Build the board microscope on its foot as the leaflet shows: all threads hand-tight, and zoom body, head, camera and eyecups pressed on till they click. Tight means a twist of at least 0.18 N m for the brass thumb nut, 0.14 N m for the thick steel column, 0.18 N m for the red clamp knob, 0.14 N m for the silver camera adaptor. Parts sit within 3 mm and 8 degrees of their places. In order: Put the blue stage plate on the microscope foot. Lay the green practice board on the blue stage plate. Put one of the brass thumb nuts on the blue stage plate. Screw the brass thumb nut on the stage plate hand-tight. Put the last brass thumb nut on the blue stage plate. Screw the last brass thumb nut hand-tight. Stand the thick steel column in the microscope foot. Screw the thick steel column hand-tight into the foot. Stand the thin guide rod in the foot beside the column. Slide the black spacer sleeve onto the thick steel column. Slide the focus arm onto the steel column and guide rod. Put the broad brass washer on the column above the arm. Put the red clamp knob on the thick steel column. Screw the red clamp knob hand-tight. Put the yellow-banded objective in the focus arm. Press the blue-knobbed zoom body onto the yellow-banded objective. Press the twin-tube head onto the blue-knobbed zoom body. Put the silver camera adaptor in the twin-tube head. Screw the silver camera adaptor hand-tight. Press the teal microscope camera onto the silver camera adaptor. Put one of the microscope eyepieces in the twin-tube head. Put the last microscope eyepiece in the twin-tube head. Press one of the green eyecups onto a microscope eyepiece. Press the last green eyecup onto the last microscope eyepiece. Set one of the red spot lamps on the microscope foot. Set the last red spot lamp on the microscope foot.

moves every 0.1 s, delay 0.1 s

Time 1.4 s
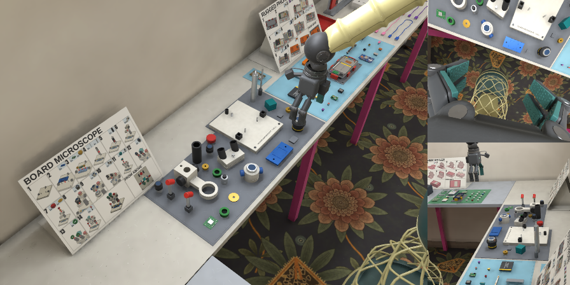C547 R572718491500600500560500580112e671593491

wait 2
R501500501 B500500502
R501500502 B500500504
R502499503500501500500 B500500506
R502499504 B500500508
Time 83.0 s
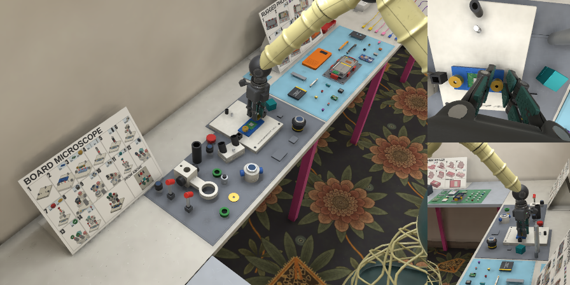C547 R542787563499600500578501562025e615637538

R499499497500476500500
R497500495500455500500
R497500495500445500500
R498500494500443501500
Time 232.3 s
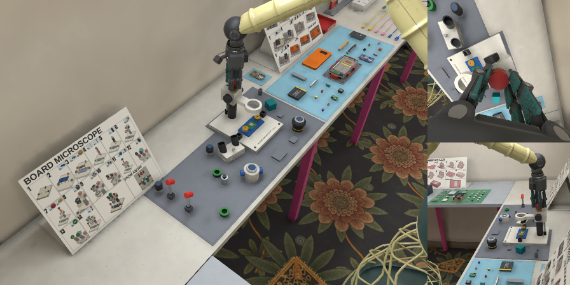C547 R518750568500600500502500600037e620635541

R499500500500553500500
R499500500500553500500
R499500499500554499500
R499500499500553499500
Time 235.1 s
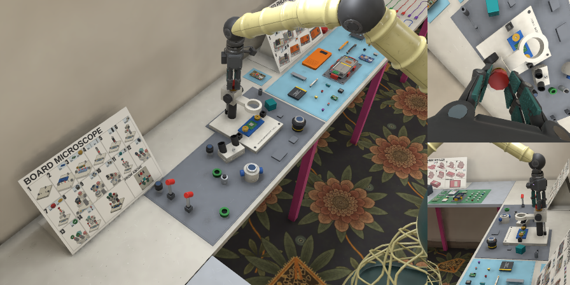C547 R518750568499600500494500400037e593636493

R500500500500519500500
R500500500500518500500
R500500500500518500500
R500500500500517500500
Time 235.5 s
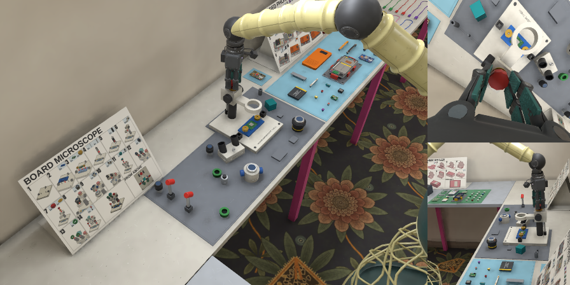C547 R518750568500600501468500405037e591638489

R500500500500514500500
R500500500500509500500
R500500500500507500500
R500500500500507500500
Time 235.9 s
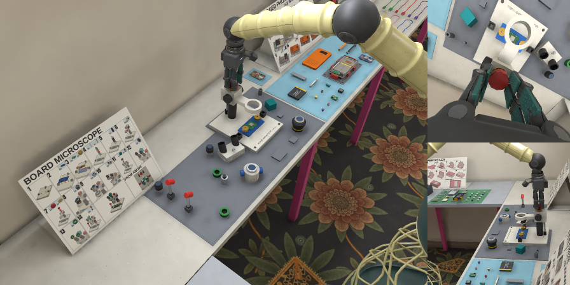C547 R518750568500600500452500412037e590639487

R500500500500498500500
hold
hold
hold
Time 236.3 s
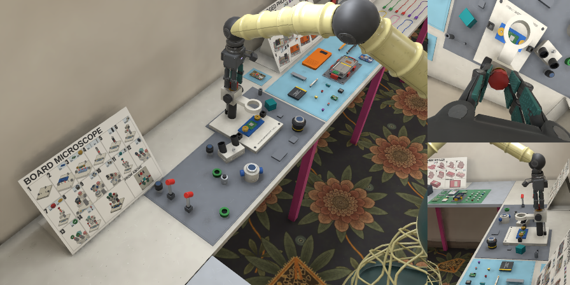C547 R518750568500600501452500412037e590639487

hold
R500500500500513500500
R500500500500524500500
R500500499500519500500
hold
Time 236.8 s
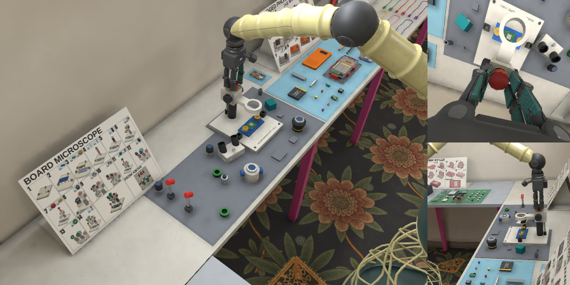C547 R518750568500600501436500423037e588641485

R500500500
hold
R500500500500502500515
R500500500500501500507
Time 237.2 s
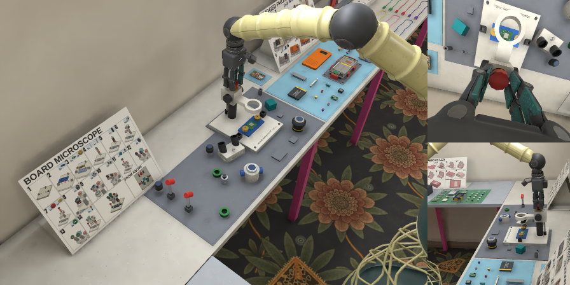C547 R518750568500600501434500425037e588641485

hold
hold
R500497499
R500490499
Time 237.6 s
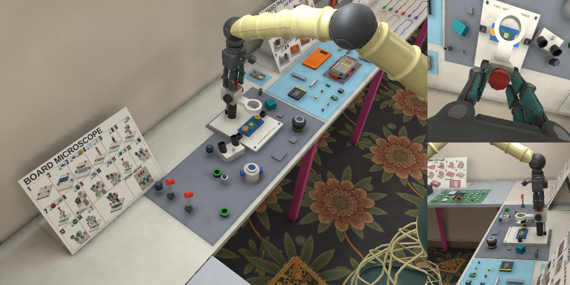C547 R518750568500600500433500425044e588641484

R502482499500499500500
R512479497500491500500
R524481494500482500500
R536491492500472500500
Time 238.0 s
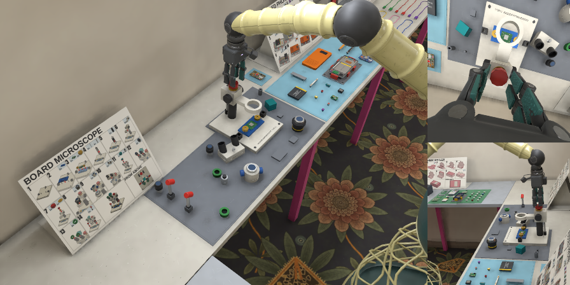C547 R521743567500600501441500420044e593634483

R544504490500465500506
R546516489500463499500
R547523489500462499500
R547525489500462499500
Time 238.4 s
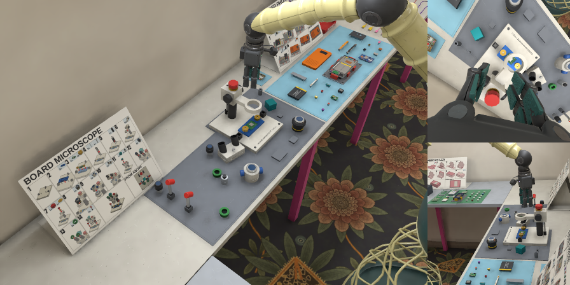C547 R540746563499600501488501401050e606620487

R547525490500462499500
R547525489499462499500e531481533
R546525489499462500500e532484537
R547525490500462500500e531487536
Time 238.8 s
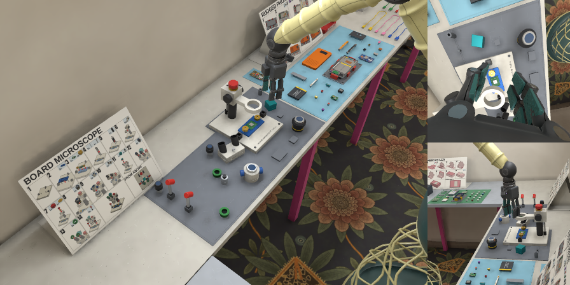C547 R560758558499600501545501411050e619612501

R546524489500463499500
R541521489500467499500
R535519491500472500500
R525518494500478500500
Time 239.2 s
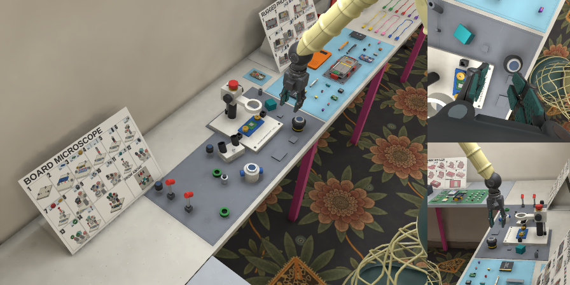C547 R579768554499600501584501445050e630609514

R517517496500485499500
R509516498500493499500
R504514499
R502509499
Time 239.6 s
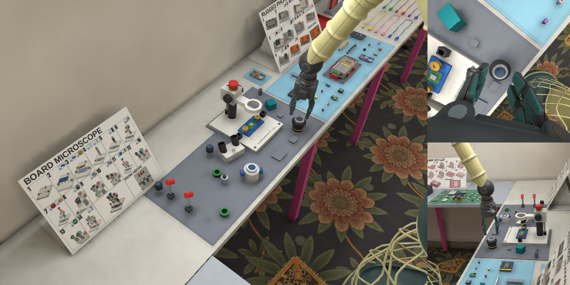C547 R585776553499600501593501462050e629612519

R501505499
R500502500
hold
R500500500
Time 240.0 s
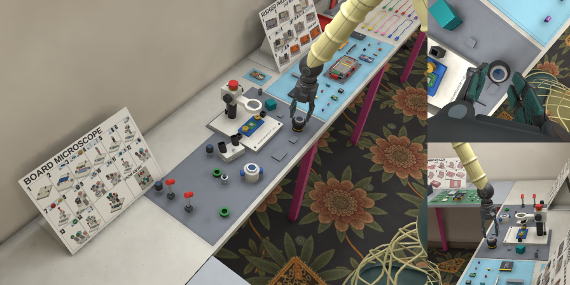C547 R586778553499600501593501462050e628613519

hold
hold
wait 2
R500507500
R500515501500499500500
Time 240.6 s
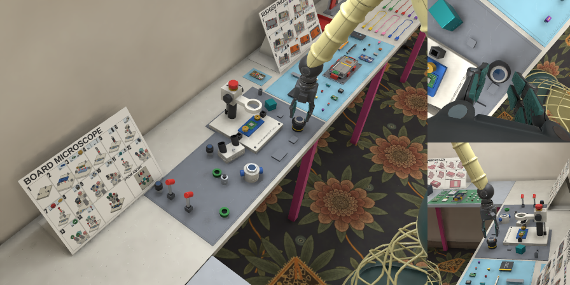C547 R586778553499600501592501462050e627614520

R500516501
R500513500
R500507499
R500504499
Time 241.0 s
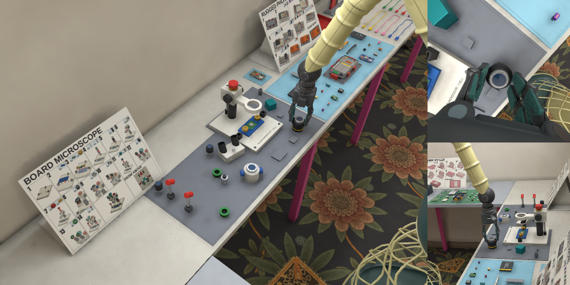C547 R585785553500600501593501463050e624618522

hold
hold
R501500500500500500480
hold
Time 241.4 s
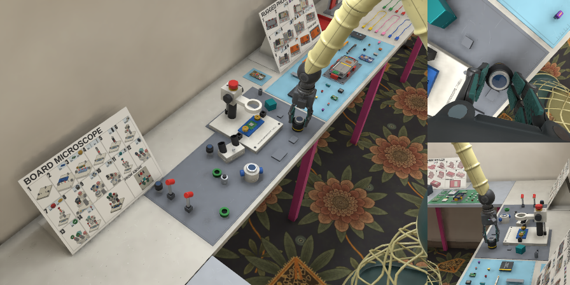C547 R585785553499600501593501463050e624618523

hold
hold
hold
hold
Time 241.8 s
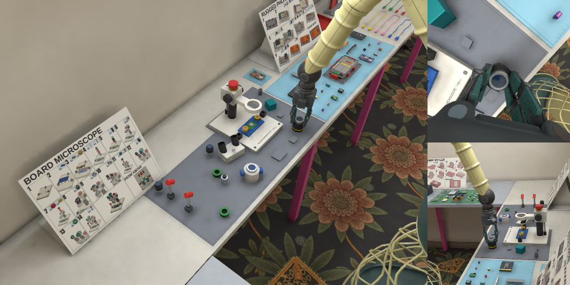C547 R586785553500600501593501463038e624618523

R500497500
R498491500
R489474499
R478457498500501500500e516479481
R468451498e513480478
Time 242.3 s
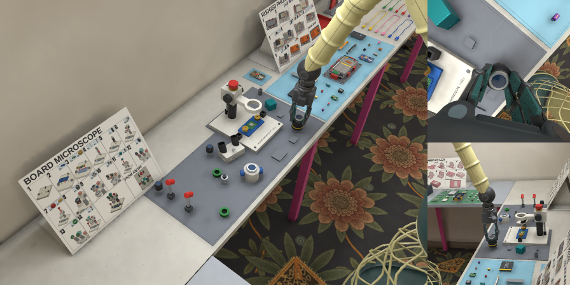C547 R582778553499600501593501463038e628612518

R462454499
R458457500500501500500
R458458499
R458460499
